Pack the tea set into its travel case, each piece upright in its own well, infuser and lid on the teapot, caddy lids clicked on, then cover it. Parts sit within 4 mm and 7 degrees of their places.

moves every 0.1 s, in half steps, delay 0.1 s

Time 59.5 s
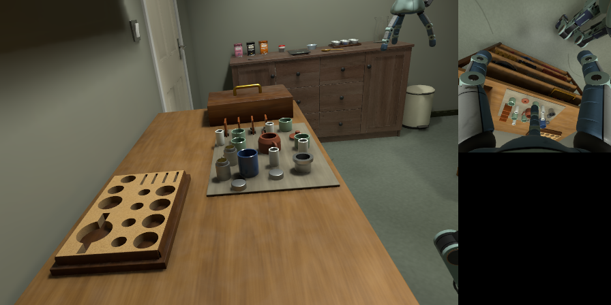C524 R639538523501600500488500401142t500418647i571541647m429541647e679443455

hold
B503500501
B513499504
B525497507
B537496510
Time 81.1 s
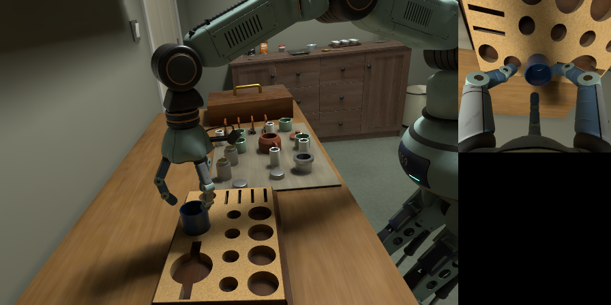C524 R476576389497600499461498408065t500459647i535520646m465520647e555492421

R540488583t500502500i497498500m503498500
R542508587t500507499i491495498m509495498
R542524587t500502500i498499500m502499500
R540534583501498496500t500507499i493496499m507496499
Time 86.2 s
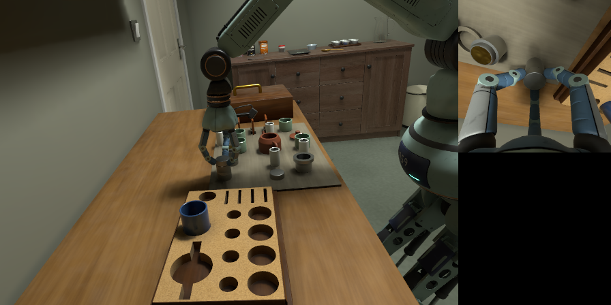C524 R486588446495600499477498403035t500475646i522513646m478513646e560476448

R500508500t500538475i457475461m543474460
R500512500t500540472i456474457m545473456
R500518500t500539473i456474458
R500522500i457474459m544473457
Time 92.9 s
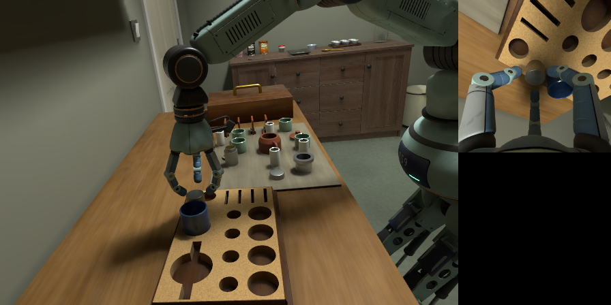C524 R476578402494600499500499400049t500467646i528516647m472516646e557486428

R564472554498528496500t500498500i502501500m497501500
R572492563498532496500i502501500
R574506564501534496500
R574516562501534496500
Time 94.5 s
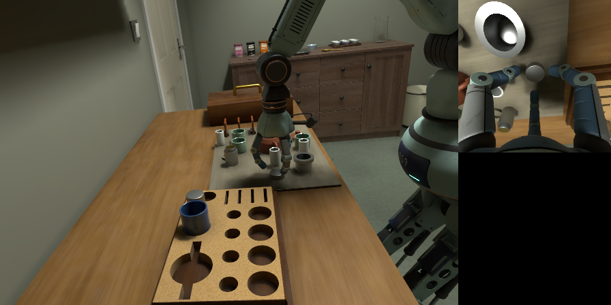C524 R522594441500600500435500424054t500465646i530517647m469518646e573462445

hold
hold
R497510497
R497518497
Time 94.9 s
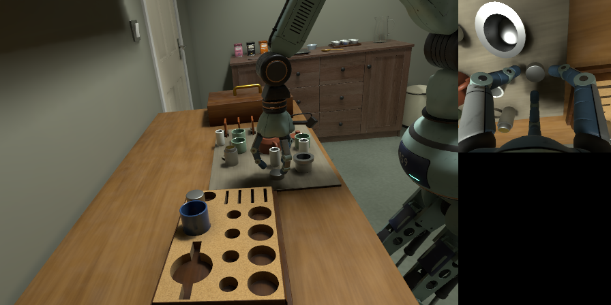C524 R522595441500600500435500424054t500465646i530517647m469518646e572462445

R498520499
R500518500t500505500i495497500m505497500
R500516500t500501500i498499500m502499500
R500512500t500504499i494496498m506497498
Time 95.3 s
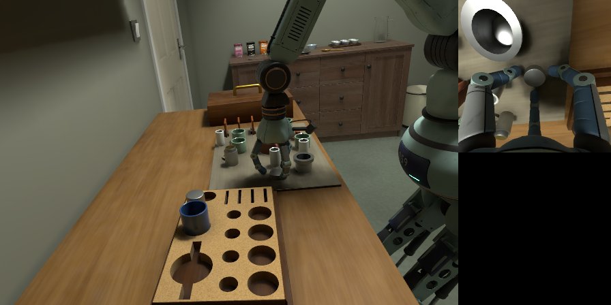C524 R522599441500600500435500424048t500468646i528516647m472516646e570465445

R500508500t500504500i495498500m504498500
R500502500i496498500
Rt500503501i497499501m502499501
Rt500504500i497498500m503498500
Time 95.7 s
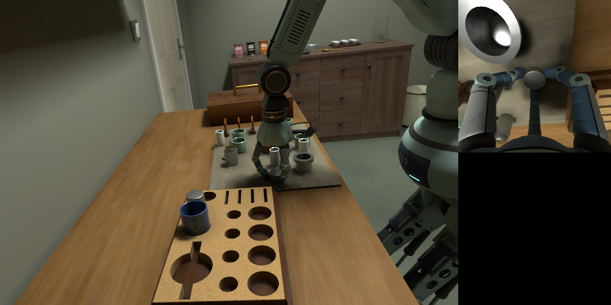C524 R522600441500600500435500424039t500472646i523514647m476514646e569465445

R500498500t500504500i497498500m504498500
R500486500t500502499i497498499m503499499
R499470502t500504498i493496497m506496497
R492450506t500507497i489493495m510494495
R483434514m509494496
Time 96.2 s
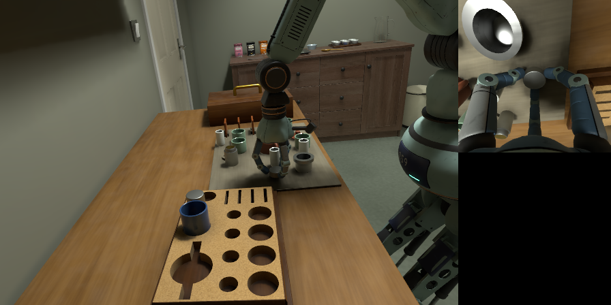C524 R522595441500600500435500424036t500473646i522513646m478513646e573462446

R467430527500498500500t500506498i492495497m507496498
R453432541502496501500
R438448552502496501500
R430464559500494503500m507496497
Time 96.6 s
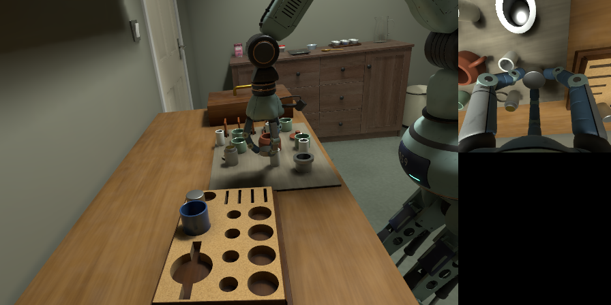C524 R513580448499600501436500423035t500474646i521513646m478513646e576459449

R427482562502494504500
R426494563502496504500
R437506554503496503500t500507498i491495497m508495497
R451514543t500506498i493496497m507496497
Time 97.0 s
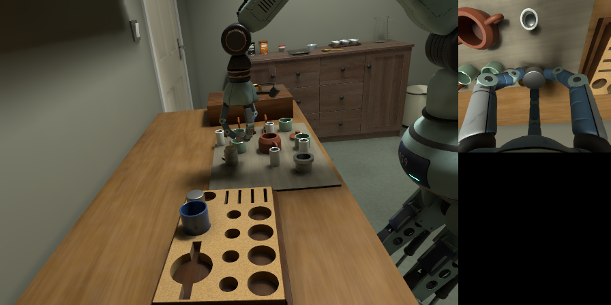C524 R498577461497600501439499421035t500473646i522513646m478513646e569466455

R470518527500498503500
R483520514i493495497
R492512506502500501500
hold
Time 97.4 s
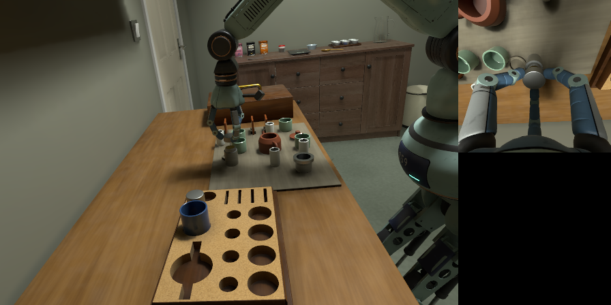C524 R492581466497600501440499420035t500474646i522513646m478513646e565470457

hold
R501500498
R501502498
R500514497500500503500
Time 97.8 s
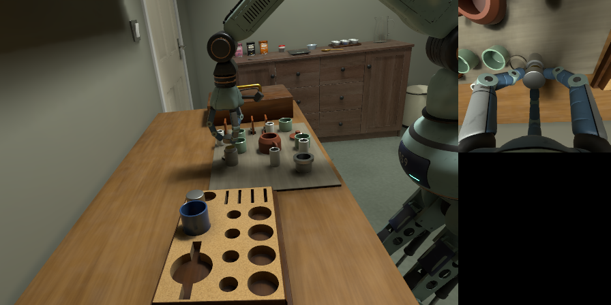C524 R492581466496600502440499420035t500473646i522512646m478513646e565470457

R500526497
R501528498
R500524500
R500518500
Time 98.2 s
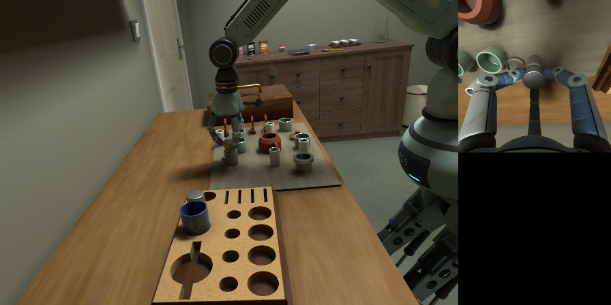C524 R492586466495600502440499420035t500473646i522512646m478513646e563472457

R500512500
R502508501
hold
hold
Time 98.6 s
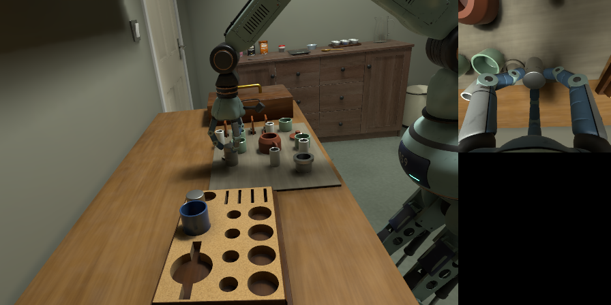C524 R492588466495600502440499420035t500474646i522512646m478513646e562473457

R500504500t500511496i486492494m513492494
R500508500t500524488i471483481m529483482
R500514500t500537476i458475462m542475463
R501520498t500540472i455474456m545474457
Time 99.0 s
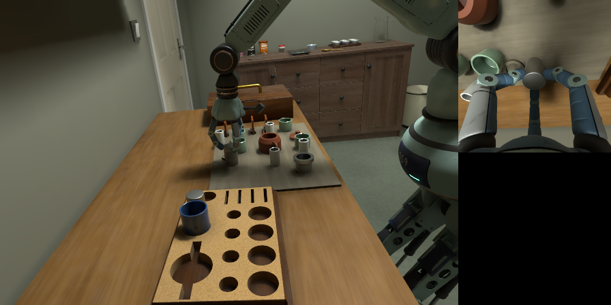C524 R491589466495600502440498420033t500475645i520512645m479512645e562473457

R501524498t500539473
R500528500t500538474i456474458
R500532500i456474458
R498534499
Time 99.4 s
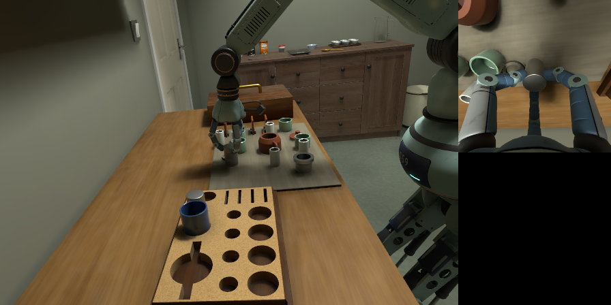C524 R492590466494600502440498420032t500477644i520512644m478512645e562474457

R500534497
R498536499
hold
hold
